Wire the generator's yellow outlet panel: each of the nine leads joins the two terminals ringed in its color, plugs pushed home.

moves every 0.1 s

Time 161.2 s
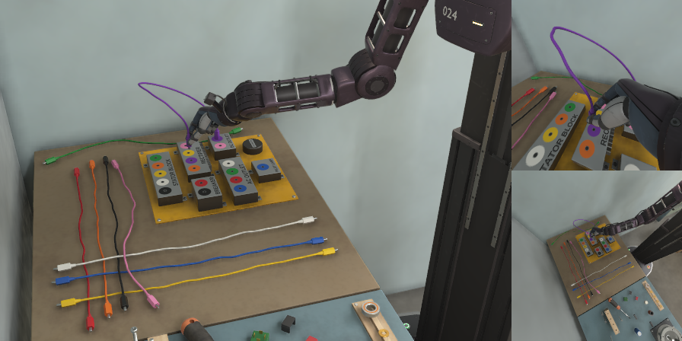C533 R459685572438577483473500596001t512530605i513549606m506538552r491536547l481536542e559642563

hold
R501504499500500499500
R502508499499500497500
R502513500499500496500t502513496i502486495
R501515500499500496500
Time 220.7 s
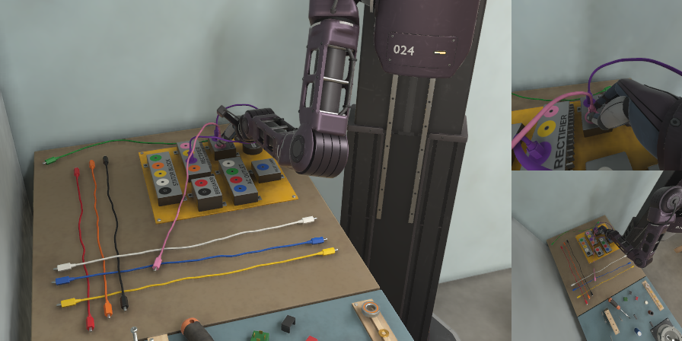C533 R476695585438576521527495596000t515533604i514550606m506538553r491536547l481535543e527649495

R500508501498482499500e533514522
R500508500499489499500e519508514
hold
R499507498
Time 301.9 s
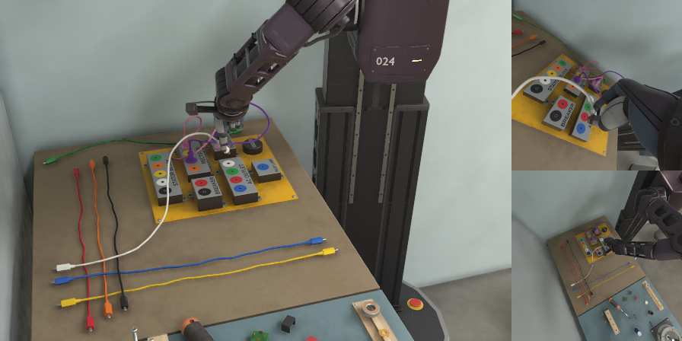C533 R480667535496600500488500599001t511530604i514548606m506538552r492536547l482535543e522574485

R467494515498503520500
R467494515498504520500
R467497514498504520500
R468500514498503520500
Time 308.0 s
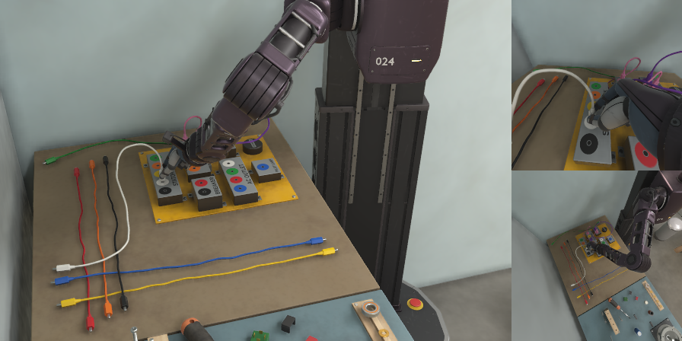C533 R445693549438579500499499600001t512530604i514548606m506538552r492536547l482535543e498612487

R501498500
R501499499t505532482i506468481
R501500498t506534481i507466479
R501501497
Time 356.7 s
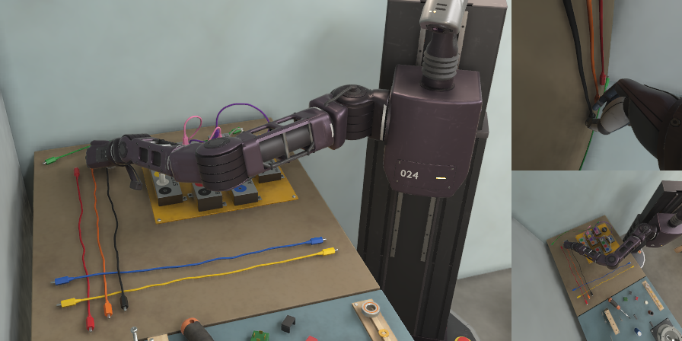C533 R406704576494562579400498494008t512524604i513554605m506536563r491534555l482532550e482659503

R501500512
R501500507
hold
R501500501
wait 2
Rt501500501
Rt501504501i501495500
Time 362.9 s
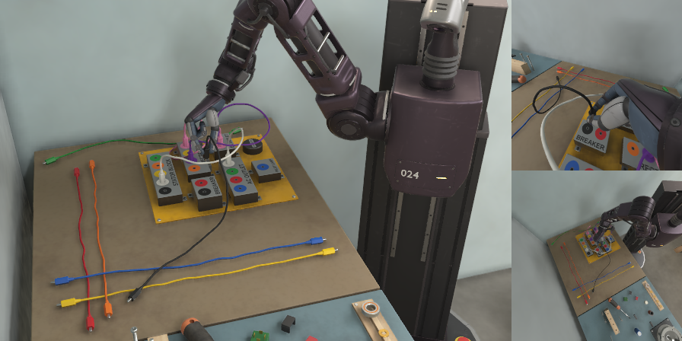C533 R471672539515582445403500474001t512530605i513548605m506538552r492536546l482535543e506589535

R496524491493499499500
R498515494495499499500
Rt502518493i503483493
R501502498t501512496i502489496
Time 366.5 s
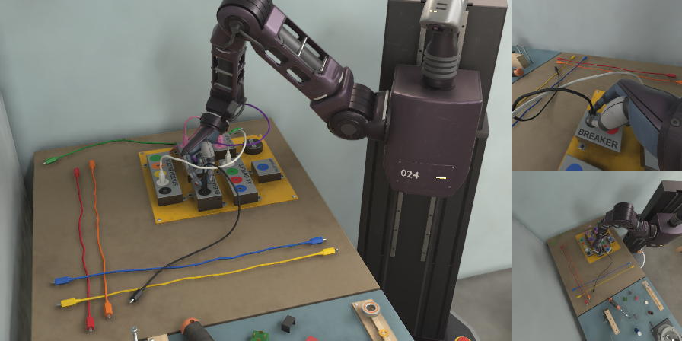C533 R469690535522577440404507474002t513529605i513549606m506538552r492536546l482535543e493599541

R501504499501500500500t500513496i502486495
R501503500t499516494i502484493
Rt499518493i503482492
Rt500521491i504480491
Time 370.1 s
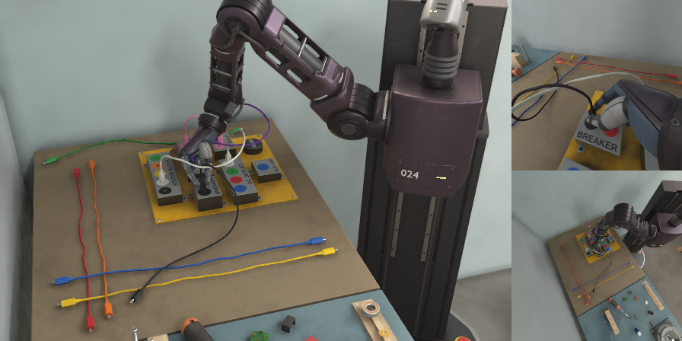C533 R468690535522577440404508474001t513530605i514548605m506538552r492536546l482535543e493599540

R501495500t500509497i500492497
R502491500t500508497i500492497r500500501
R503486500t500508498i501493498m500500501
R504484500t500507498m500500502r500499501l500500501
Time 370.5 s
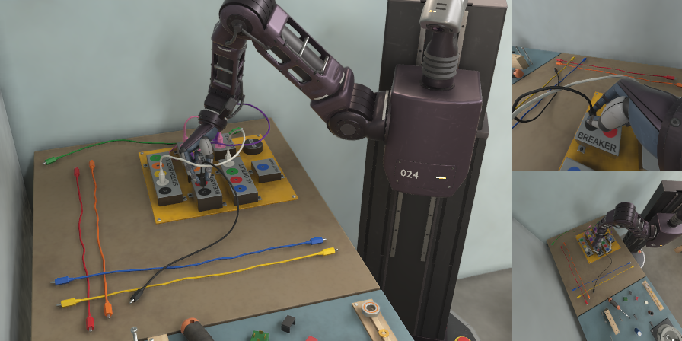C533 R468688535522577440404508474002t512529605i513549606m506538552r492536547l482535543e495597539

R503485499m500499502r500499501
R502489499r500499501l501499501
R501494500t501506498m500500501r500500501l501499501
R501498500i500493498m500500501r500500501
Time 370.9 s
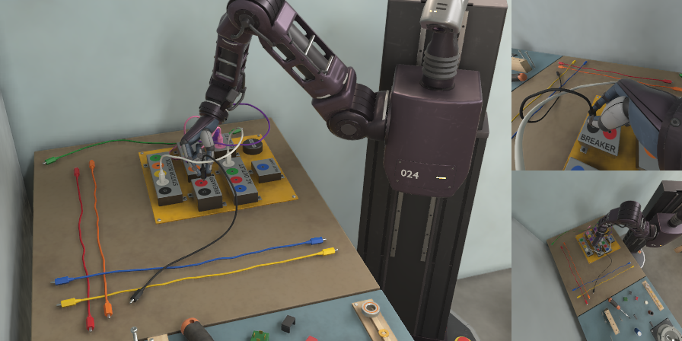C533 R469683535522577440404508474002t512529605i514549606m506537554r492535548l482534544e498594537

Rl500500501
Ri501494498m500500501r500500501
hold
hold
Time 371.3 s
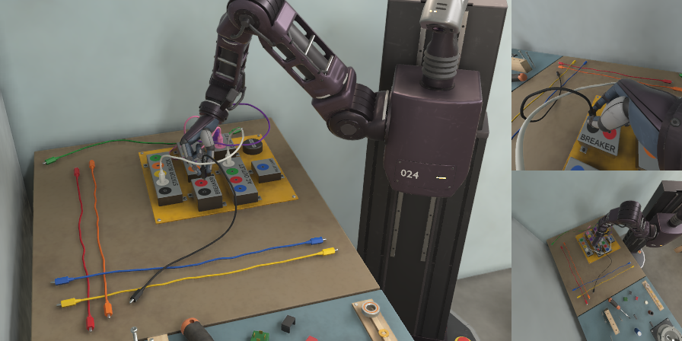C533 R469683535522577440404508474002t512529604i513549606m506537556r492535550l482534545e498594537

hold
R502504499499499501500t501508498i501492497
R502508499498499503500t502512497i502489496r500500499
R503513500497500504500t502513496i502488496m500500498l500501499
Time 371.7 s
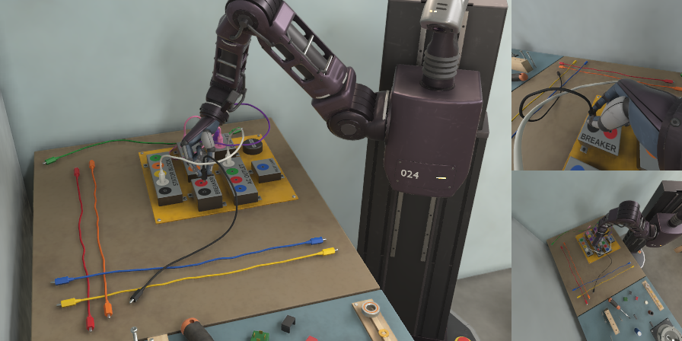C533 R469684535522577440404506473002t512529605i514549605m506537556r492535550l482534545e497595539

R503515500497500504500r499501498e488511519
R503514500l500501498
R501510500
R501507499
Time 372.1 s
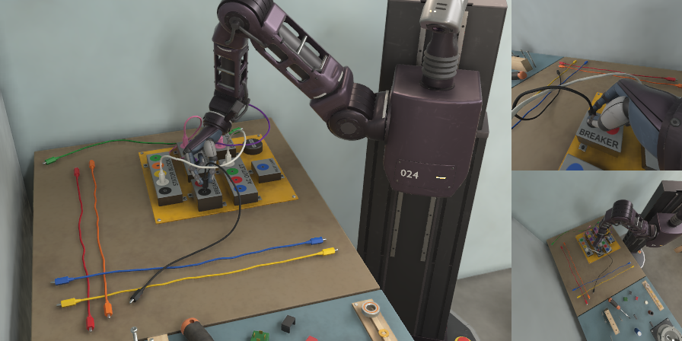C533 R469689535519576437404502473001t512529605i514549606m506537554r491536548l482535543e493599544

R500506499
R500505499
R500504500500500500500t501514495i502485494m500501499r500500499
Rt500517494i502483493
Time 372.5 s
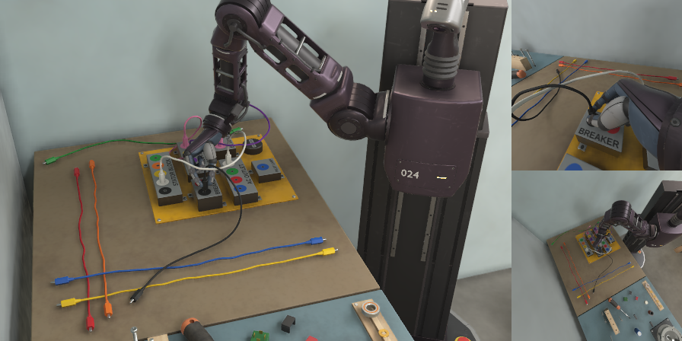C533 R469691535519576437404501473001t514530605i514549606m506537554r491536548l482535543e492600544

Rt501519492i503481491
R501503499t501521491i504479490
Rt501524490i505477489
Rt501525489i505476488
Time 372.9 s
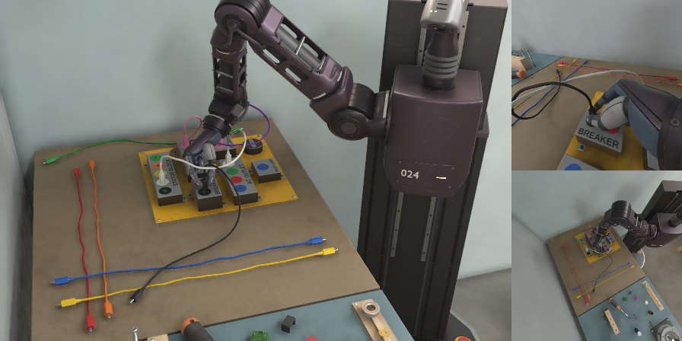C533 R469691535519575437404501473001t514530604i513548605m506538553r491536547l482535543e492600545

hold
R502502499
R503501500
R504499500
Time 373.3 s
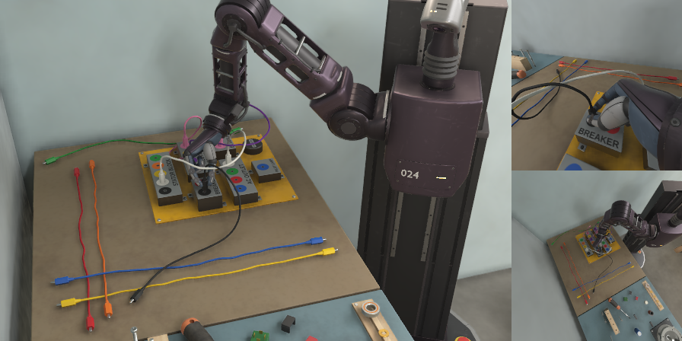C533 R469691535519575437404501473001t513530604i513548605m506538553r491536547l482535543e492600545

R504498500
R503498500
hold
Rt504522491i504479490
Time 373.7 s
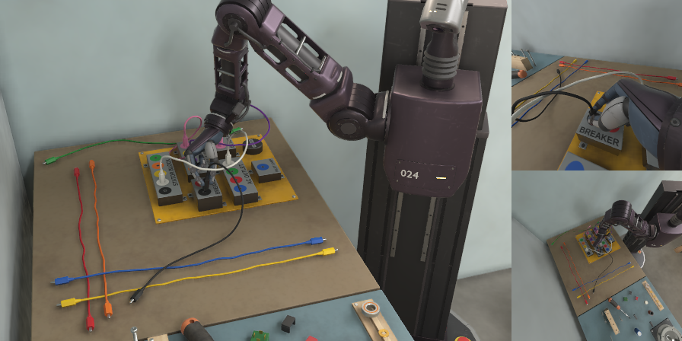C533 R470690535519576437404502473001t510530604i513548605m506538553r491536547l482535543e493599544

Rt503514495i502486494
Rt503511496i502489496
Rt503512496
R500500499
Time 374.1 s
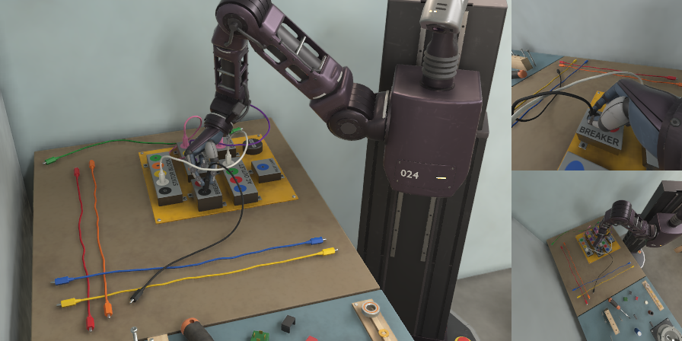C533 R470690535519576437404502473002t511529604i514548605m506538553r491536547l482535543e493599544

R499500499
R498502499
R498503499
R499505499
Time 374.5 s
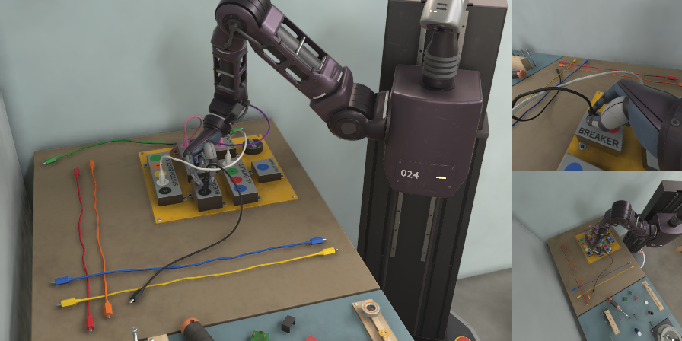C533 R469691535519576437404502473002t512529604i514548605m506538553r491536547l482535543e492600544

R500505499t501515495i502486495
R500503499t501518494i503484494
R499500499t500520492i503482492
R499498498t500522491i501479490
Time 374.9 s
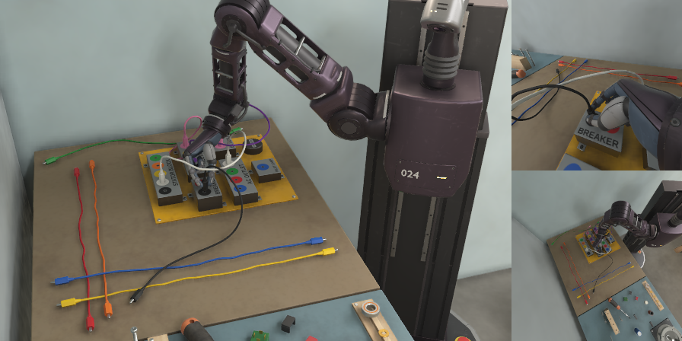C533 R469691535519576437404502473001t514530604i517548606m506538553r491536547l482535543e492600544

R498496498t501524490i501477488
Rt503525489i505476488
Rt502518493i503483492
Rt501512496i502489496
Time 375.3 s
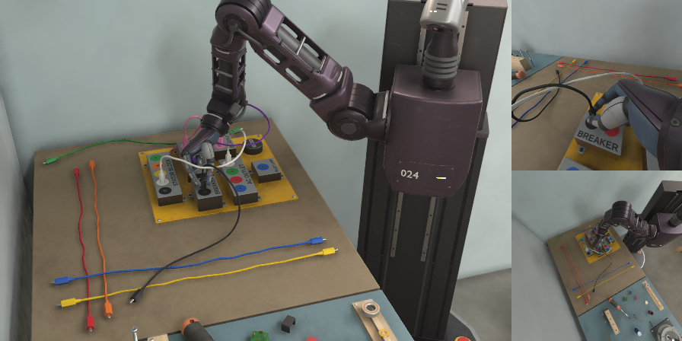C533 R468690535519576437404502473001t512530604i513548605m506538553r491536547l482535543e492599544

hold
hold
R502496499t501510497i501490496
R502492500t501508498i501491497
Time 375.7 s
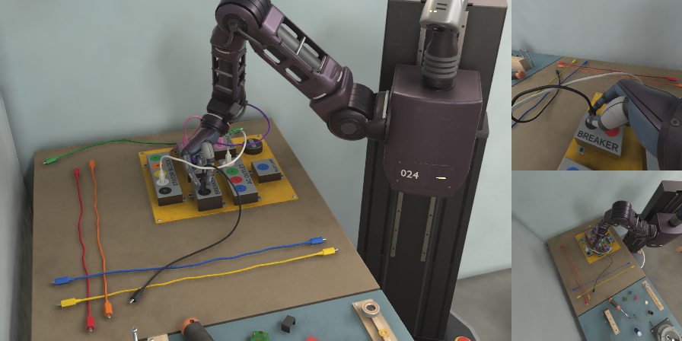C533 R468690535519576437404502473001t512529605i514549606m506538553r491536547l482535543e493599544

R503487500i501492497
R504485500t501508498i501493498m500499501r500500501l500500501
R504486500t501507498l501499501
R503488500m500499502r500499502
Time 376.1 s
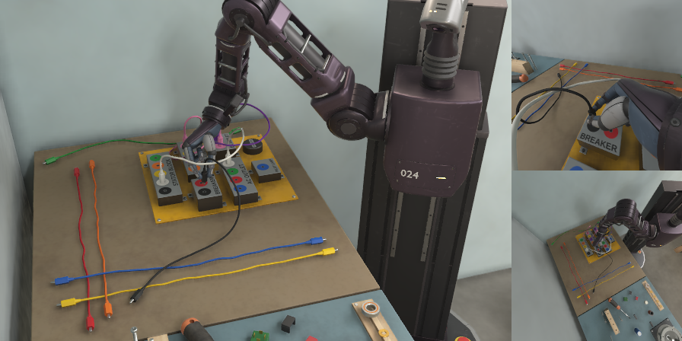C533 R469685535519576437404502473002t512529605i514549606m506537554r491536548l482535543e496596542

Ri501493498l501499501
Ri501494498l500500501
Rt501506498
Rm499500501r500500501l500500501
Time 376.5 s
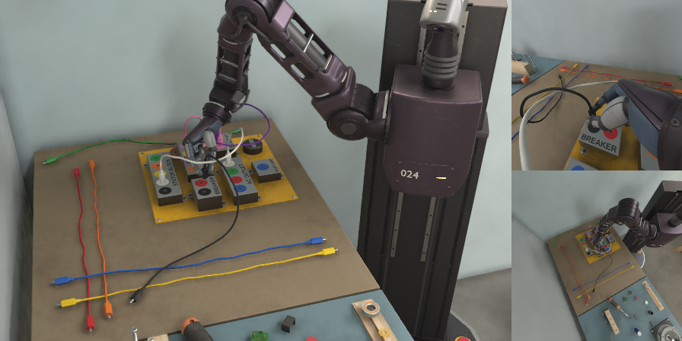C533 R469683535519576437404502473002t512529605i514549606m506537555r491535549l482534544e497595541

hold
hold
Rm500500501
R500500499t501509497i501492497
R499504499500500498500t502513496i502488496m500500499r500500499l500500499
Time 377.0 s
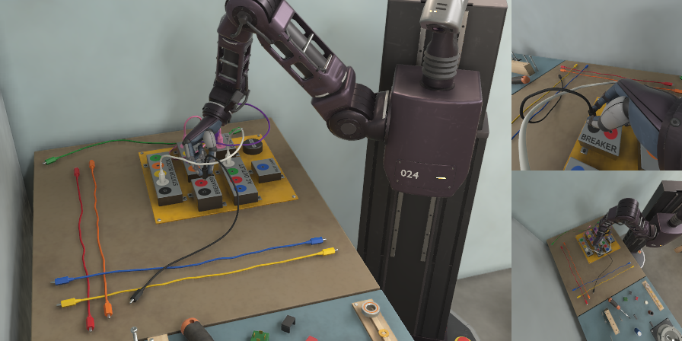C533 R469683535519576437404502473002t512529605i514549605m505537556r491535550l482534545e497595541

R498509499500500496500m500500498r500501498
R497514499501501494500i501488496l500501498
R497515498501501494500m500501498r500501498
R498513499
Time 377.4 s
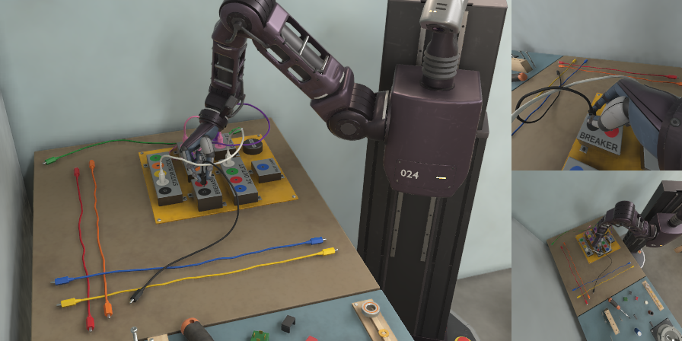C533 R468688535524575438404508473001t512529604i513549606m505537554r491536548l481535543e494598541

R500509499
R501507499
R501505499
R501504500i502488495m500500499
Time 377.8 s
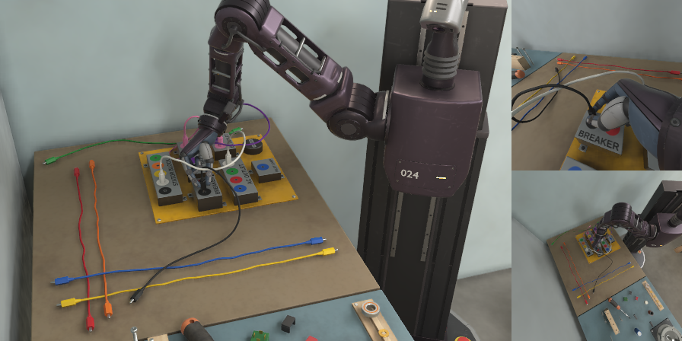C533 R468691535524574438404509474001t513529605i513548606m505538553r491536547l481535543e492600542

R500504500t501515495i503485494
Rt500518493i503483493
Rt499521492i503481492
Rt499523490i503479490
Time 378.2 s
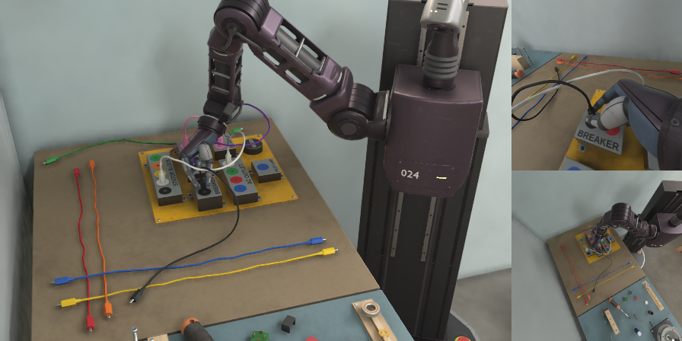C533 R468691535524574438404509473001t515529605i514548605m505538552r491536547l481535543e491600542

Rt499525489i504477488
Ri504476488
R500501499
R500500499
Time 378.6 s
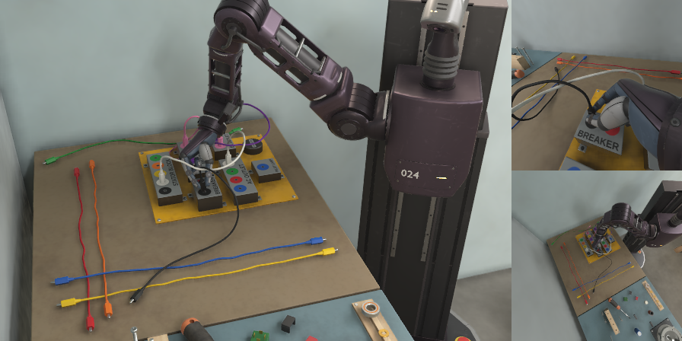C533 R468691535524574438404509474001t514530605i514548605m505538552r491536547l481535543e492600542

R499499499
R498498499
hold
hold
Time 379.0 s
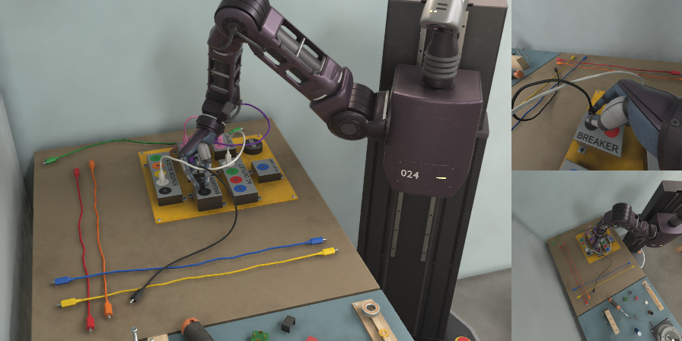C533 R467691535525574438404510474001t514529605i513548605m505538552r491536547l481535543e492600542

R500499499
hold
Ri505477488
Rt499517494i503485494r500500499
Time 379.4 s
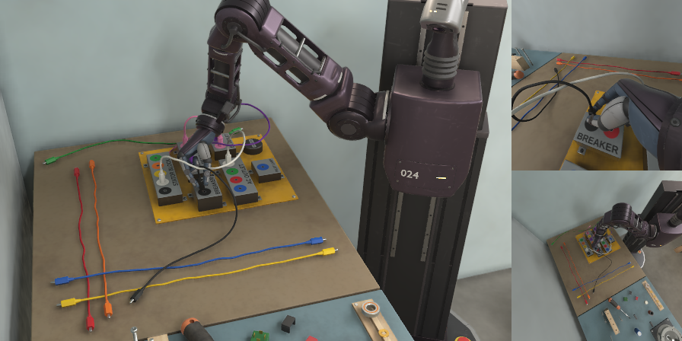C533 R467690535525574438404510474001t513529605i513548605m505538552r491536547l481535543e492600541

R501500500t498512496i502489496
R503500500
R504500500t498514495i501487495
R503502500t499517494i502484494
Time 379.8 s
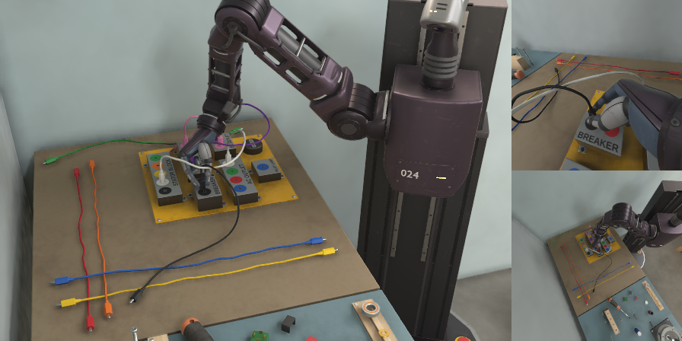C533 R468690535524574438404509474001t511529605i514548605m505538552r492536547l481535543e492600542

R502504500t501519493i503482492
R501506500t502522491i504480490
R501506500t502524490i504478489
R502504500t502526488i503477488
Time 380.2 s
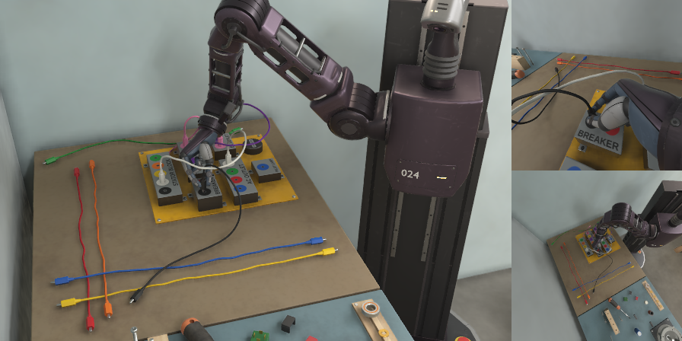C533 R468691535524574437404509473001t512529605i514547605m505538552r492536547l481535543e491600542

R503501500t502526489
R503499500i503478489
R503499499t503526488
R503499499
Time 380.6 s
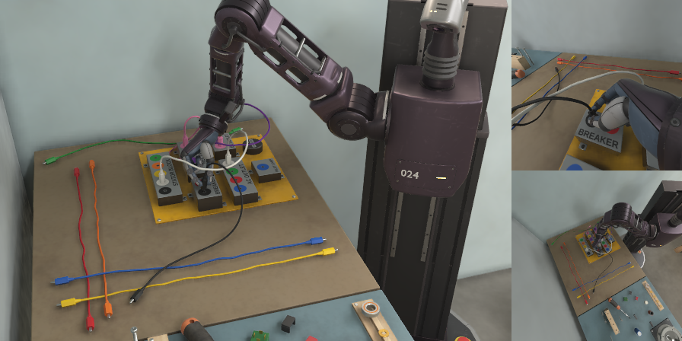C533 R468691535524574438404509474001t509529604i514547605m505538552r492536547l481535543e492600542

hold
Rt507526489
Rt508521492i503482492
Rt507513496i501489496
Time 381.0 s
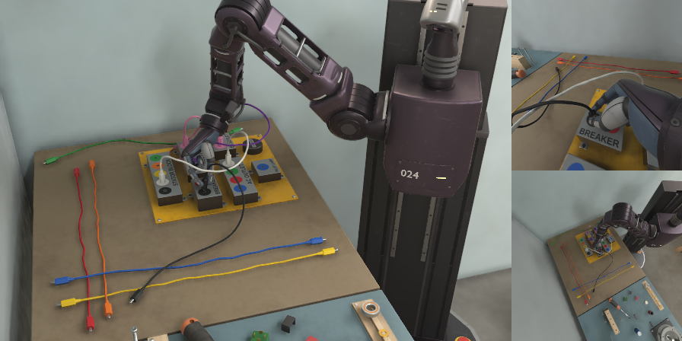C533 R469690535524574438404509474000t508530604i514547605m505538552r492536547l481535543e492600542

R500497499t507510497i501492497
R500494499
R500489499t504508498i501493498
R499485499t501507498i501493498m500500501r500500501
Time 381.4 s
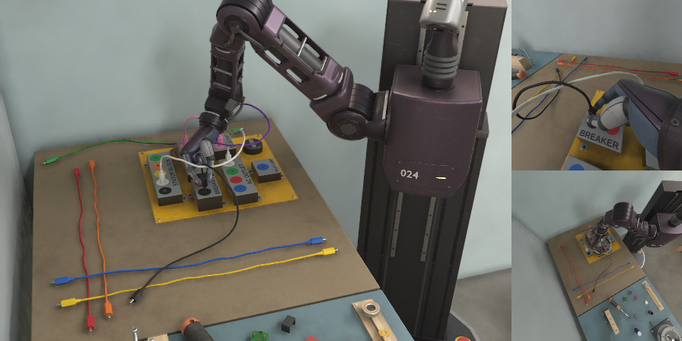C533 R469688535524574438404509474002t513529605i513549606m505538552r492536547l481535543e494598541

R499485499t500507498m500499502l501500501
R499487499t500507498i501494498r500499502l501499501e509492498
R500492500m500500502l501499501
R500496500t500506498l500499501
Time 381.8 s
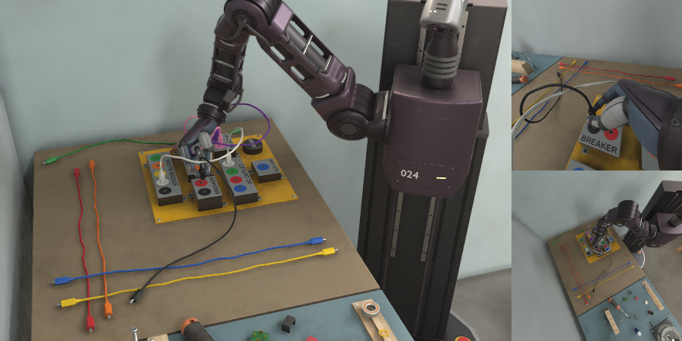C533 R468684535524574438404509474002t513529605i513549606m505537554r492535549l482534544e497595539

Rr500500501l500500501
Rm500500501
hold
hold
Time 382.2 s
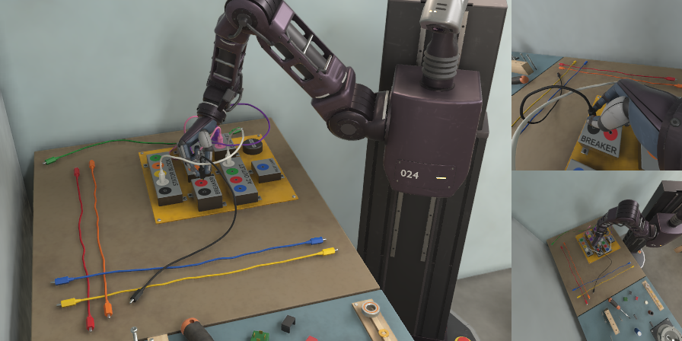C533 R468683535524574438404509474002t512529604i513549606m505537556r492535549l482534545e497595539

hold
R502504499499500502500
R504508499497500504500t501510497i501490497
R505513499496500506500t501512497i502488496m500500499r500500499l500500499
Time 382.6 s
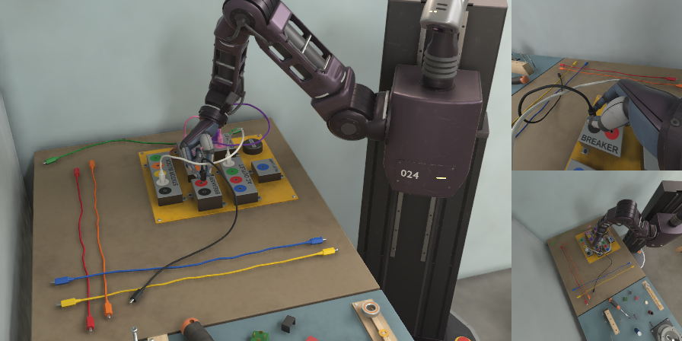C533 R469685535522574436404506473001t512529604i513549606m505537556r492535549l482534545e496596541

R505515500496500507500t501512496m500500498r500500498l500501499
R504514499497500505500
R502511499t502512496m500500498l500501499
R501508499
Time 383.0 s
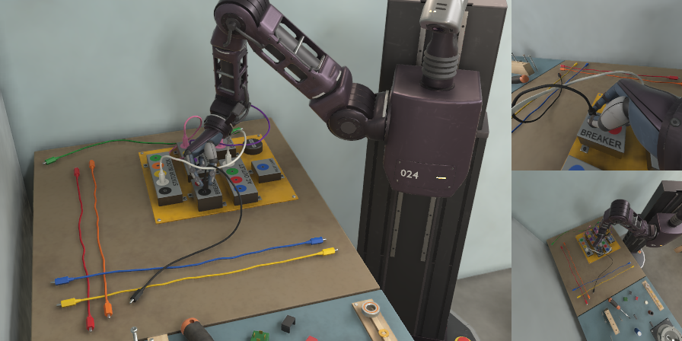C533 R469690535518573434404499473001t512529604i513549606m505537553r492535548l481535543e492600547

R500506499
R500505499
R500504500t500515495i502486494r500501499
R500504500t500517494i503483493
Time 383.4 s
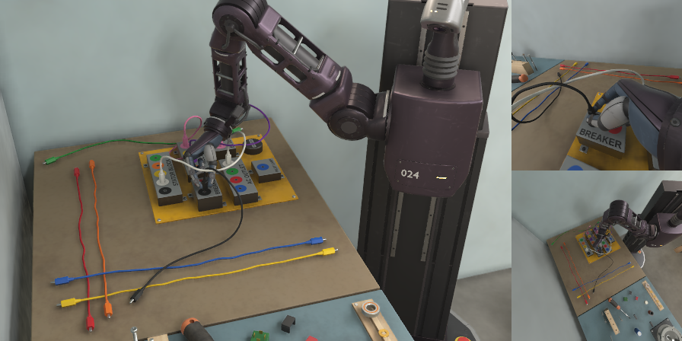C533 R469691535518572433404499473001t514530604i513548605m505537553r492536547l481535543e491601547

Rt500519493i504481492
R501503499t500522491i503479490
Rt500524489i503477488
Rt501525489i505476488
